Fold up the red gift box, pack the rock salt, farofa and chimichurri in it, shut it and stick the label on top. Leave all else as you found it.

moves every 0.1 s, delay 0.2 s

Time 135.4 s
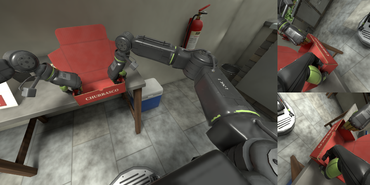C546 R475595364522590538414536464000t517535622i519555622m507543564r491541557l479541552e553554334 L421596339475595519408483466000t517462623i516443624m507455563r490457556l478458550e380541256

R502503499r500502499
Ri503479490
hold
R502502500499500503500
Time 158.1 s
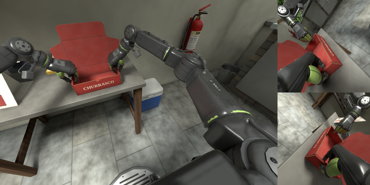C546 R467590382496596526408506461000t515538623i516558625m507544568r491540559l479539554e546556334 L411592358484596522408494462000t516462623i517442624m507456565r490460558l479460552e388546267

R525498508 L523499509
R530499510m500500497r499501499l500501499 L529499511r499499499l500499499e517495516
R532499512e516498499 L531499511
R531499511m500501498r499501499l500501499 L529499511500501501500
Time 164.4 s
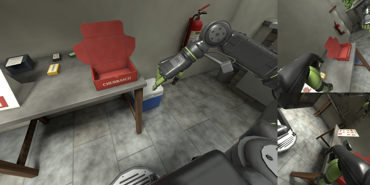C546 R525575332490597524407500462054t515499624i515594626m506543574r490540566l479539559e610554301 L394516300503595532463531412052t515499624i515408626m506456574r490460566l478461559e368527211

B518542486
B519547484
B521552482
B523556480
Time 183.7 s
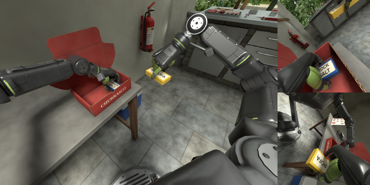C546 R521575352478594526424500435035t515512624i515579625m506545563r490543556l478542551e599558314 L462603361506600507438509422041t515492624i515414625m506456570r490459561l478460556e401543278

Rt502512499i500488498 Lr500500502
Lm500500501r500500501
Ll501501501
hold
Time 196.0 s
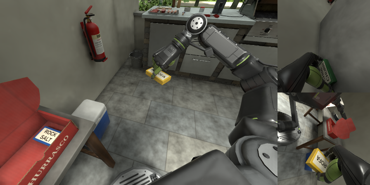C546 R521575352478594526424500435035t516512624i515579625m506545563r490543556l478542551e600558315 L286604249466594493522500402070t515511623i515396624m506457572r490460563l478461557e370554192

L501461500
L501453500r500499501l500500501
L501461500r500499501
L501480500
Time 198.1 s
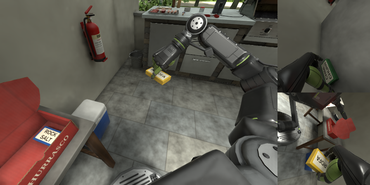C546 R521575352478594526424500435035t515512624i515579625m506545563r490543556l478542551e600558315 L287602247466594492522500402070t515512623i515396624m506457574r490460566l479461560e370555190

hold
hold
Lt500492501i500509501
Lt500492502i500509502
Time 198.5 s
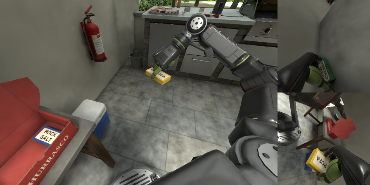C546 R521575352478594526424500435035t515512624i515579625m506545563r490543556l478542551e600558315 L287604247466594493522500402070t515511623i515395624m506457574r490460566l479461560e370555190

Lt500492502i500508502m500500499r500500499l500500499
Lt500490502i500509502m500500497r500500497l501500497
Lt500490502i500512502
Lm500500497r500500497l501500497
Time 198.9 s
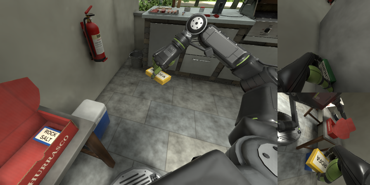C546 R521575352478594526424500435035t515512624i515579625m506545563r490543556l478542551e600558315 L287604247466594493522500402059t515504625i515403626m506457573r490460565l479461559e370555190

Lm500500497r500500497l501500497
Li501509501m500500497
Lt500492501m500500497r500500497l500500498
Lt500494501i501506501
Lt500498500i500502500m500500501r500500501l501500500
Lt500501500i499499500l500500501
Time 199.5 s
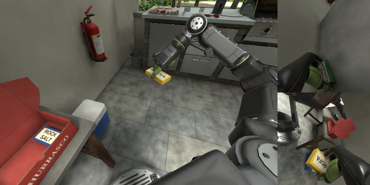C546 R521575352478594526424500435035t515512624i515579625m506545563r490543556l478542551e600558315 L287604247466594493522500402056t515502625i515405626m506457567r491460560l479461554e370555190

Rt502512499 Lt500503500i499497500
Lt500504499i500495499
Lt500506498i501493498m500500503r500500502l500500502
Lm500500504l500500503
Rt500513499 Lt500504499i501492498m500500504r500500502
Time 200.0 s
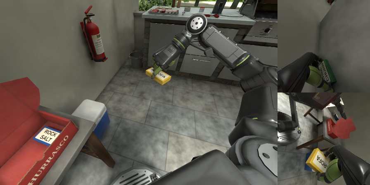C546 R521575352478594526424500435035t516511624i515579625m506545563r490543556l478542551e600558315 L287604247466594493522500402063t515507624i515402626m506457570r491460561l479461555e370555190

Li500494498r499500502l500500502
Lr499500502l500500502
Lm500500501r500500502
hold
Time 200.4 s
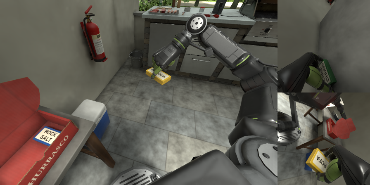C546 R521575352478594526424500435035t516512624i515579625m506545563r490543556l478542551e600558315 L287604247466594493522500402069t515511623i515398625m506457573r490460564l479461559e370555190

L501496500t500501500i500496499
L501483500r500500501
Rt499512499 L501467500
L501456500
L501454500
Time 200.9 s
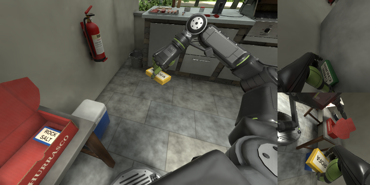C546 R521575352478594526424500435035t516512624i515579625m506545563r490543556l478542551e600558315 L287599247466594493521500402071t515512623i515395624m506457574r490460566l479461559e370554190

L501470500
L501489500
hold
hold
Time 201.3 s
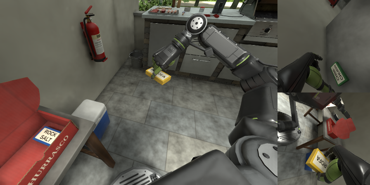C546 R521575352478594526424500435035t515512624i515579625m506545563r490543556l478542551e600558315 L287584247466594493522500402072t515512623i515394624m506457574r490460566l479461559e369552192

hold
hold
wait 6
L502518497
L502536495
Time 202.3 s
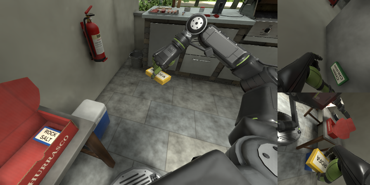C546 R521575352478594526424500435035t515512624i515579625m506545563r490543556l478542551e600558315 L287585247466594493522500402072t515512623i515394624m506457574r490460566l479461559e370552192

L501539495
L501530498t500498501i500502501
L501520500
L501512501t500499500
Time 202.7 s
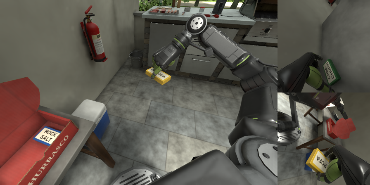C546 R521575352478594526424500435035t515512624i515579625m506545563r490543556l478542551e600558315 L287600246466594492522500402072t515512623i515394624m506457574r490460566l479461559e371555189

L501505500
hold
Li500499500
Lt500492501i499500500
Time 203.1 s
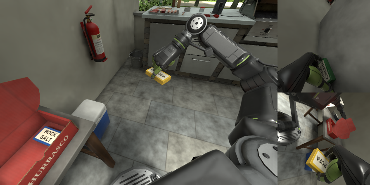C546 R521575352478594526424500435035t515512624i515579625m506545563r490543556l478542551e600558315 L287604246466594493522500402070t515511623i515396624m506457574r490460566l479461559e371555189

Lt500491502i500502500
Lt500493502i500507502m500500499r500499499l500500499
Lt500498500i500506501m500499500r500499500l501500500
Lt500493500i500505501
Lt500501500i500504501
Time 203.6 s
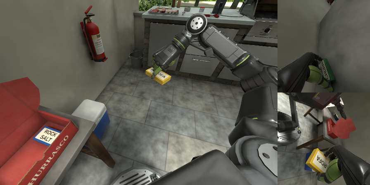C546 R521575352478594526424500435035t515512624i515579625m506545563r490543556l478542551e600558315 L287604246466594493522500402060t515503625i515400625m506457574r490460566l478461559e371555189

Lt500498501i500508502m500500497r500500498l500500498
Lt500494502i500512502r500500497
Li500509501m500500497l500500497
Lt500490502m500500497r499500497
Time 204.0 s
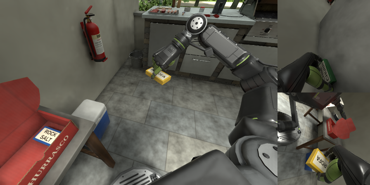C546 R521575352478594526424500435035t515512624i515579625m506545563r490543556l478542551e600558315 L287604246466594493522500402058t515503625i515405626m506456572r490459565l479461558e371555189

L501499500m500500497r499500497l501499498
Lm500500497r500500497l501499498
Lm500500497r500500497l500499498
hold
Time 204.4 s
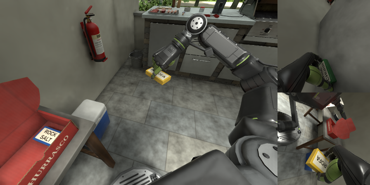C546 R521575352478594526424500435035t515512624i515579625m506545563r490543556l478542551e600558315 L287603246466594492522500402057t515503626i515405626m506456568r490459561l479460555e371555189

Lt501491501m500500497r500499497l500500498
L501499501
Lm500500497r500499498l500499498
L501499501
Lt500492501i500509501m500499499r500499499l500499499
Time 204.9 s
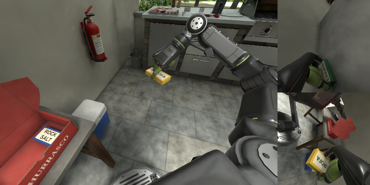C546 R521575352478594526424500435035t515512624i515579625m506545563r490543556l478542551e600558315 L287604246466594493522500402056t515501626i515405626m506456563r490458557l478459552e371555189

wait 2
L500478500
L501458500500501500500
L504451502
L507452505500501499500
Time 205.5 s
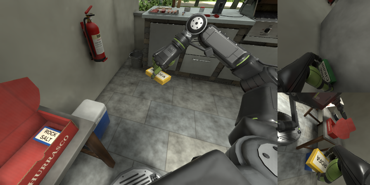C546 R521575352478594526424500435035t515512624i515579625m506545563r490543556l478542551e600558315 L287598246466594493521500402056t515502626i514406626m506455563r490458556l478459551e371555189

L515456513502503499500
L525460522503505498500
Rt502512499 L535463531503507497500
L540465536504508497500
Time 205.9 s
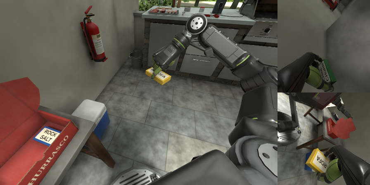C546 R521575352478594526424500435035t515512624i515579625m506545563r490543556l478542551e600558315 L293577252468595497517502401056t515502626i514406626m506455563r490458556l478459551e370552191

L543466536505508497500
L544467534505508497500
Rt499512499 L546467532504509496500
L547467530504509496500
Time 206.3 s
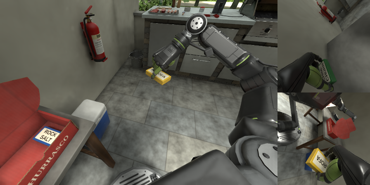C546 R521575352478594526424500435035t516511624i515579625m506545563r490543556l478542551e600558315 L309564265471596505507508400056t515502626i514406626m506455563r490458556l478459551e370551192

L549468526504509496500e500491507
L552469523504509496500e499491506
L553469519504509495500e499492507
L554470518504509495500e499492508
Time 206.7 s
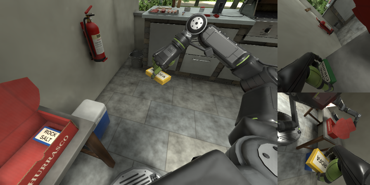C546 R521575352478594526424500435035t515512624i515579625m506545563r490543556l478542551e600558315 L330551278478596514494513401056t515502626i514406626m506455563r490458556l478459551e369548195

L554470518504509496500t499491501i501508501r499499499e499490510
L555470517503509495500e499489513
L555470517503509495500e500486514
L555470517504509495500
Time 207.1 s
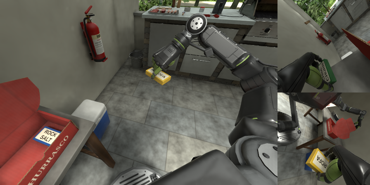C546 R521575352478594526424500435035t515512624i515579625m506545563r490543556l478542551e600558315 L353538287486597522482519404056t515501626i515406626m506455563r490457556l478459551e369545199

L555470517504509495500
L555470518504509495500
L555470518504509496500
L551472516503509496500
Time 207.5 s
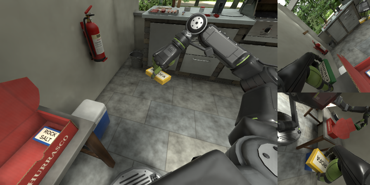C546 R521575352478594526424500435035t515512624i515579625m506545563r490543556l478542551e599558315 L380523295498596529469527409056t515501626i515405626m506455563r490457556l478458551e369536208

L531483509502506497500t501491501
L510494502
L500499499
hold
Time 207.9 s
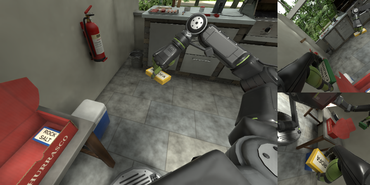C546 R521575352478594526424500435035t515512624i515579625m506545563r490543556l478542551e599558315 L394516300504595532463531412056t515501625i515405626m506455563r490457556l478458551e369531215

hold
hold
L499499498
hold
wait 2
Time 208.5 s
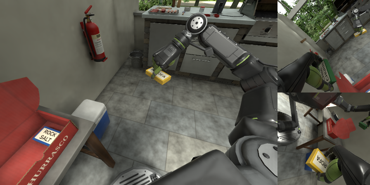C546 R521575352478594526424500435035t515512624i515579625m506545563r490543556l478542551e599558315 L394516300504595532463531412056t515501625i515405626m506455563r490457556l478458551e370532214

hold
B499498505
B496495515
B493492526
B491489536
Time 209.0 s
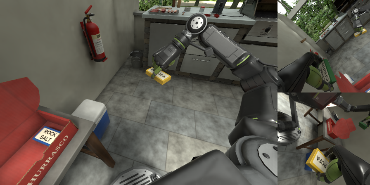C546 R521575352478594526424500435035t515512624i515579625m506545563r490543556l478542551e600558316 L394516300504595532463531412056t515501625i515405626m506455563r490457556l478458551e371532213

B489486545
B487483553
B485480560
B484478567
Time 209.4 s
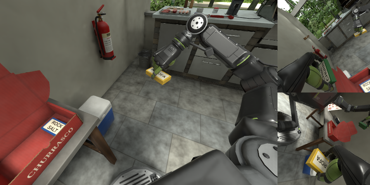C546 R521575352478594526424500435035t515512624i515579625m506545563r490543556l478542551e600558315 L394516300504595532463531412056t515501625i515405626m506455563r490457556l478458551e370532214

B483476573
B482475577
B481474579
Lt502491502i500508501 B481474579
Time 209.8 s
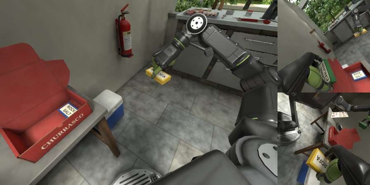C546 R521575352478594526424500435035t515512624i515579625m506545563r490543556l478542551e599558318 L394516300504595532463531412056t515501625i515405626m506455563r490457556l478458551e372532210

B481474579
B482475576
Lt500490501i500509501 B483476573
B484478570
